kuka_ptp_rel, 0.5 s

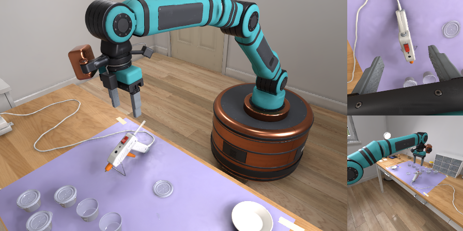R joints 46 40 43 0 97 -5, 731 -690 196, 0 0 -100, 65 76 0, 72. Camera 1299 -570 567, -81 1 -58, 4 100 -4

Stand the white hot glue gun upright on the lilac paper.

END
